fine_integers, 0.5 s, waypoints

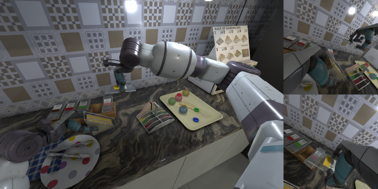R 702 -260 254, 1 9 -100, 98 -21 -1, 26, tips 25 26 134, 25 89 135, 9 56 79. L 622 -69 159, -18 -81 -56, -98 21 1, 52, tips 23 -23 153, 30 -95 155, 6 -95 154. Base. Head -34 35. Camera 175 -49 596, 68 -46 -57, -56 -83 0
70163,-25982,25384,-23997,-19300,-952,2634,2464,2576,13384,2479,8942,13495,878,5558,7872,62195,-6922,15945,14359,-17647,7473,5153,2301,-2318,15300,3020,-9488,15453,584,-9534,15408,0,0,0,-5980,6073

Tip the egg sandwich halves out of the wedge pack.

75885,-34135,20553,-24038,-18785,-1577,1115,2627,4620,12647,2803,6953,12726,881,5481,7926,62351,-6556,15602,15303,-18874,6381,3693,2610,-6071,14199,2911,-6891,14861,656,-8291,15110,-9,2,-3,-5980,6073
